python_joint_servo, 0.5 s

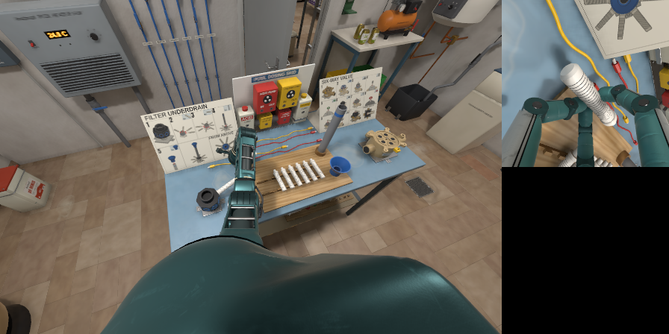R joints 26 37 65 20 -102 45, 598 -237 932, 37 -34 -86, 22 -87 44, 11, tips 0 -7 146, 24 14 153, -6 4 147. Torso joints 755. Base. Head -26 55. Camera 95 -32 1639, 52 -25 -82, -44 -90 0
arm.servo_j([0.458, 0.653, 1.137, 0.351, -1.779, 0.785])
arm.gripper.move(0.011)
arm.move_thumb(0.000, -0.007, 0.146)
arm.move_index(0.024, 0.014, 0.153)
arm.move_middle(-0.006, 0.004, 0.147)
torso.move(0.755)
base.move(0.000, 0.000, 0.000)
head.move(-0.451, 0.960)

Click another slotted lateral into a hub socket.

arm.servo_j([0.453, 0.678, 1.097, 0.549, -1.677, 1.142])
arm.gripper.move(0.021)
arm.move_thumb(0.000, 0.011, 0.134)
arm.move_index(-0.020, -0.011, 0.120)
arm.move_middle(0.021, -0.012, 0.122)
